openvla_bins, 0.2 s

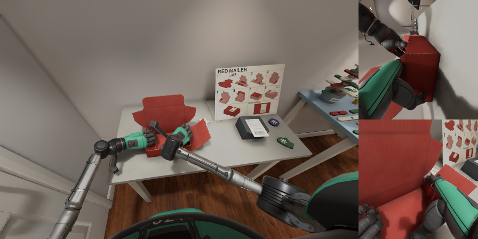R -31 90 647, -33 35 88, 67 -57 47, 96, tips 14 -37 105, 21 130 107, 4 130 108, -13 130 105, -31 125 83. L -157 97 674, 25 -17 95, -96 5 27, 33, tips 13 -25 123, 21 -74 125, 4 -71 124, -12 -72 121, -27 -74 109. Base. Head -8 46. Camera 606, 1 -66 -75

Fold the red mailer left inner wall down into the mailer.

128 128 128 129 128 127 255 128 128 128 128 128 128 128 128 128 128 128 128 128 128 128 126 130 130 127 119 126 31 129 124 127 128 131 128 128 129 128 128 129 128 128 130 128 128 128 128 128 128
